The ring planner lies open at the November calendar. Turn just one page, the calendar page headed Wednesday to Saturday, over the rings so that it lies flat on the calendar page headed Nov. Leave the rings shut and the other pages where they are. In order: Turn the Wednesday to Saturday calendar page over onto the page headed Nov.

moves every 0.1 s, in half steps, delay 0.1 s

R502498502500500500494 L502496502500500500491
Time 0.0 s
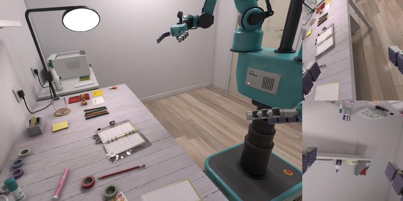C526 R522528477445529422581496441116e604431515 L577576360443548567582542539116e636466358

R494498496508498506500 L488492504498498498500
R480502490520494516481 L466486509492498496474
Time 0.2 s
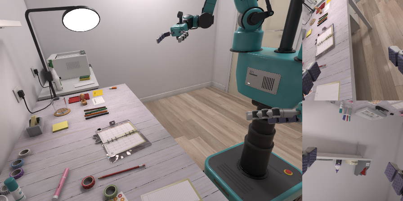C526 R522528477445529422581496441116e604431515 L577576360443548567582542539116e636466358

R462506481537490529500 L434480515486494494500
R441512471553484541488 L404472522482492490480
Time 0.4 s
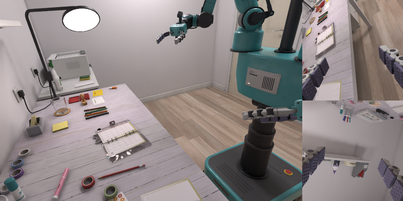C526 R520529476445532423582504443097e604430515 L574575361443550566582542539089e635465359

R431514465565480547500 L385468528478490488500
R427516461571476549487 L377464530476488488478
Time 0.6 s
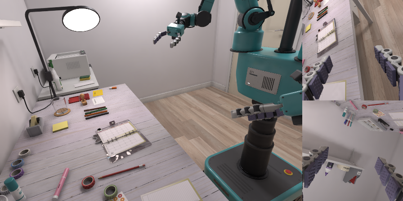C526 R514530473444537426583523449085e605430513 L565573362444555562582542538073e632461364

R427516461573472549500 L375464530474488489500
R427516461573468549487 L375464528474488489478
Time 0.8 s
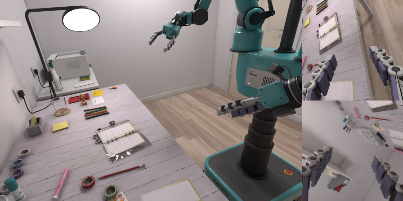C526 R508532469444544430581544462073e605430510 L554570365444562556583541538056e629456371

R425516461573466547500 L373466528474488489500
R425518461573464545487 L373468528474488489478
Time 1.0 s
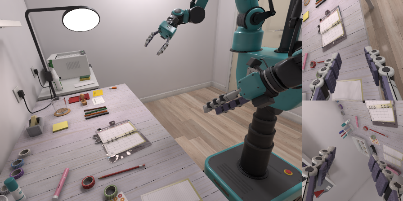C526 R502533466444551435577562482061e605430508 L544567367445568549584541537040e626452378

R425518461573460541500 L373468528476488488500
R427520461573458539487 L373470528476488488480
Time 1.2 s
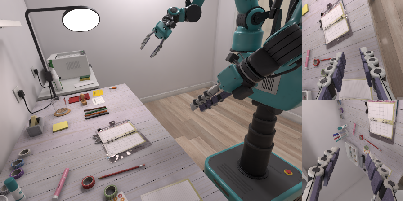C526 R495535463443557440569573504050e603431505 L533565369447573542584540537023e623450384

R427520461573454537500 L371470529474486489500
R427522461573452535487 L371472531474486489489
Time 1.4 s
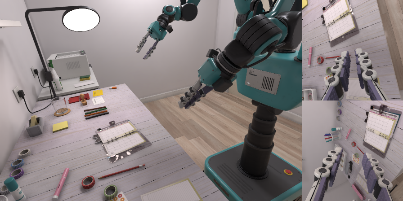C526 R488537459444563446558576529037e601432503 L522563372449578536585539536007e621449389

R427522461571450531500 L371474531474488491500
R427522461571448527500 L371476529474488491500
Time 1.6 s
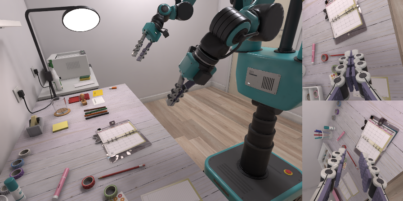C526 R482540456445568452545573552025e597434500 L511561374451583527585538537000e617449394

R429524461570446525500 L371478529474488491500
R429526461570444523500 L371480529476488488500
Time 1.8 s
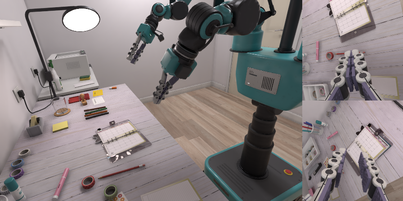C526 R476542452447574458530562572025e593436497 L500559376453586520585538536000e613451398

R429526463568442519500 L371482529476488488500
R429526463566440517500 L371486529474488489500
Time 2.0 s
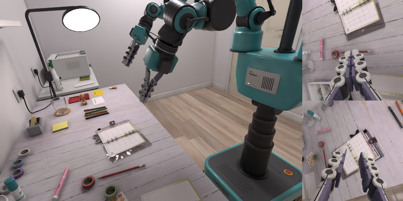C526 R469544449448578465512547587025e589440494 L488558379456589512585537536000e608456401

R431528461566438513500 L380488526476490490500
R431530463564438511500 L394492524478490492500
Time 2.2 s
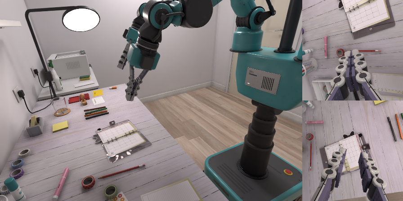C526 R463547446450582472494529596025e584444491 L477557381460591504586536536000e602462404

R437528465560440507500 L420494518484492494500
R447524469552448505500 L444496511488494496500
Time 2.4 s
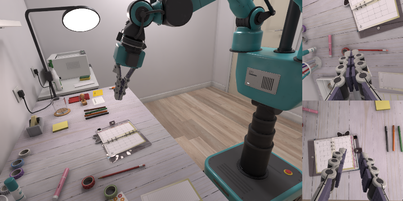C526 R457550443453586479476510596025e579449487 L468557383462593498586536536000e596471406

R462518477540458503500 L470496507
R474512483528470501500 L488496502
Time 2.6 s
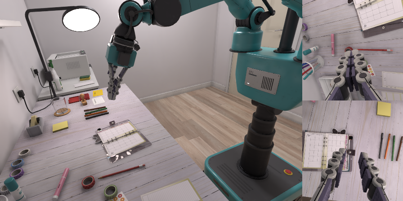C526 R452552440455588485461495592025e574455484 L463557384464593494586536536000e592480408

R486504490516482500500
hold
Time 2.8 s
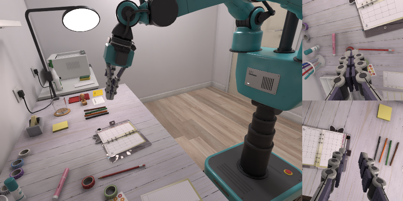C526 R450554439456589489453488587025e572460482 L462556384464593493586536536000e590483409

R500498498
R502498500500500502500
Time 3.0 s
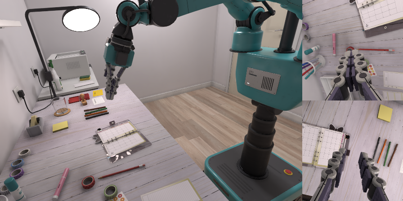C526 R449554439456589489451486586025e571461481 L462556384464593493586536536000e590483409

R502496500
R502496500
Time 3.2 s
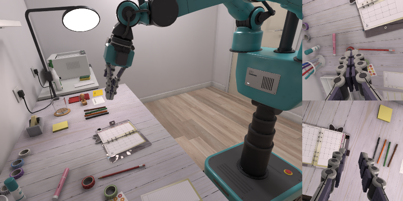C526 R449554439456589489451486586025e571461481 L462556384464593493586536536000e590483409

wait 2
R504494500 L504494500
L506492500
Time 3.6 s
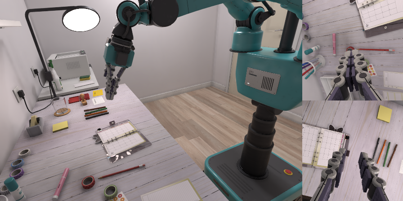C526 R449554439456589489451486586025e571461481 L462557384464593493586536536000e590483409

hold
hold
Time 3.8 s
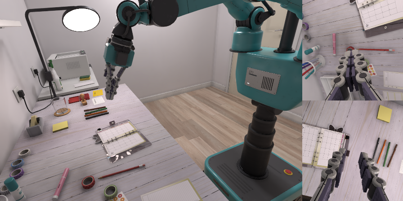C526 R449554439456589489451486586025e571461481 L462556384464593493586536536000e591482409

hold
hold
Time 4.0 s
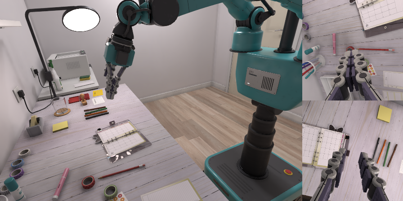C526 R449554439456589489451486586025e571461481 L463556384464593493586536536000e591482409

L504498500
R502504500e494520498 L504506500e494524500
R502514500e494530498 L504516500e494536500
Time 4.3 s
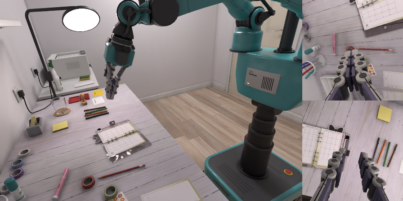C526 R449554439456589489451486586025e571461481 L463556384464593493586536536000e591482409

R502530500e494544498 L502530500e494550500
R502542498e492554496 L502542500e494558500
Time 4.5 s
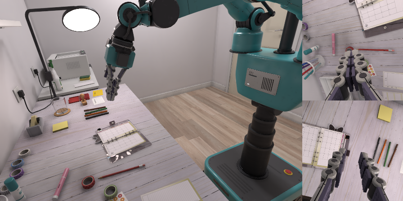C526 R449556439456589489451486586025e571462481 L463558384463593493586536536000e591483409

R502552498e492560496 L502552500e494564498
R502550500e492560496 L504550500e494564500
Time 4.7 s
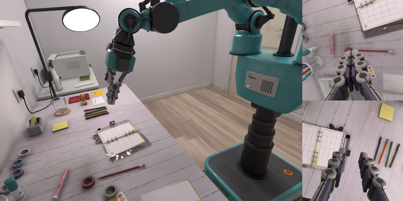C526 R449560439456589489451486586025e571466481 L463562384464593493586536536000e591486409

R502546500e494560498 L504548500e494564500
R504544500e494560498 L504544500e496566500
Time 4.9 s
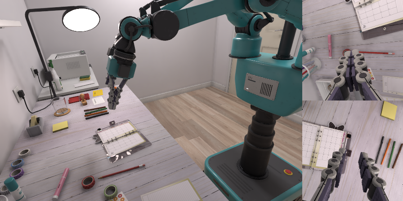C526 R449565438456589489451486586025e571470481 L463567384464593493586536536000e591491409

R504548500e494562498 L502548500e494570500
R504548500e494562498 L502548500e494568498
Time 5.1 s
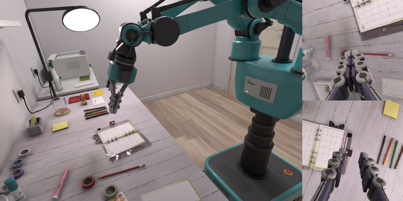C526 R449569438456589489451486586025e571474481 L463571384463593493586536536000e591495409

R502546500e494560498 L502546500e494566500
R502544500e494560498 L504544500e496562500
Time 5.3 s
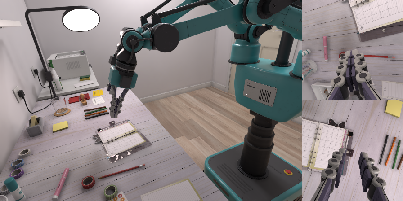C526 R449573438456589489451486586025e571478481 L463576384464593493586536536000e590499409

R502546500e494560498 L504546500e496564500
R502542500e494558498 L504542500e496564500
